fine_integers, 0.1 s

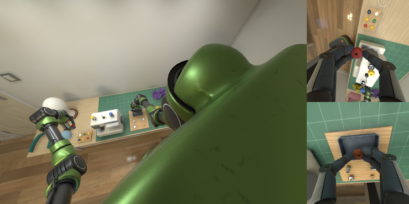R 531 -335 834, 0 0 -100, -64 -77 0, 19, tips 0 -18 144, 12 18 146, -12 18 146. L 704 122 1090, -17 10 -98, 82 -54 -19, 18, tips 0 18 145, 12 -18 146, -12 -17 146. Base. Camera 79 -56 1832, 33 -41 -85, -78 -62 0
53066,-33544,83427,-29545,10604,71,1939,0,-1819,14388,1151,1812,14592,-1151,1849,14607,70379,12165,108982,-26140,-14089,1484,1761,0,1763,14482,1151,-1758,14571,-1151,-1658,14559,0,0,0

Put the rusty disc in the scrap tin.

52974,-33673,82189,-29566,10626,11,438,0,173,13584,1152,187,13981,-1151,141,13994,70348,12199,108991,-26147,-14092,1499,209,0,350,13929,1151,-565,14170,-1151,-731,14267,1,2,-1
